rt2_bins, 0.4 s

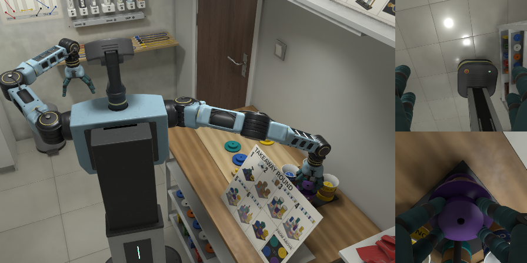R -96 -733 114, 0 -1 -100, 50 87 -1, 32, tips 19 -24 130, 19 24 130, -19 24 130, -19 -25 130. L 524 185 328, 0 0 -100, 0 -100 0, 112, tips 19 66 131, 19 -66 131, -19 -66 131, -19 66 131. Base. Camera -1014 -19 1207, 77 -19 -61, -23 -97 2

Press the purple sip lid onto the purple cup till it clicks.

0 128 126 141 129 128 128 165 128 120 129 128 138 130 128 139 130 128 116 130 128 126 128 128 128 128 0 128 128 128 128 128 128 128 128 128 128 128 128 128 128 128
